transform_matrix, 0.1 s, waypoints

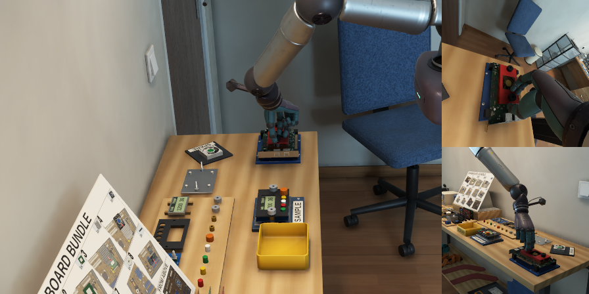R 501 -165 885, 1 0 -100, -41 -91 0, 28, tips 15 25 124, 24 68 126, 6 68 125, -10 41 66, -22 39 60. Base. Camera 334 1633 1756, 16 -88 -44, -99 -14 -8
matrix: 0.911 -0.412 0.009 0.501 -0.412 -0.911 0.000 -0.165 0.008 -0.003 -1.000 0.885; gripper: 0.028; thumb: 0.015 0.025 0.124; index: 0.024 0.068 0.126; middle: 0.006 0.068 0.125; ring: -0.010 0.041 0.066; little: -0.022 0.039 0.060
base: 0.000 0.000 0.000

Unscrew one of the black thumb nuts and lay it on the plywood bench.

matrix: 0.457 -0.889 -0.003 0.504 -0.889 -0.457 0.002 -0.163 -0.003 0.002 -1.000 0.886; gripper: 0.025; thumb: 0.015 0.026 0.124; index: 0.024 0.066 0.126; middle: 0.006 0.067 0.125; little: -0.021 0.039 0.060
